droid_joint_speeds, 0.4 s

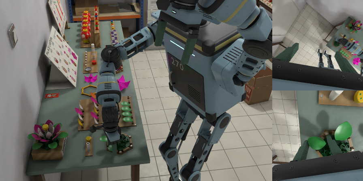R joints 88 8 -107 69 -99 65 -106, 490 -19 38, 2 2 -100, -14 -99 -3, 54. L joints -17 147 69 59 120 -115 26, 446 318 710, 21 0 -98, 0 -100 0, 110. Torso joints 493. Base. Camera 897 868 1084, -42 -69 -59, -85 52 0

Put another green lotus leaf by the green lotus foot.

[0.04, 0.02, 0.01, 0.06, 0.01, 0.03, 0.02, 0.46, 0.00, 0.00, 0.00, 0.00, 0.00, 0.00, 0.00, 0.00, 0.000, 0.000, 0.000, 0.000]
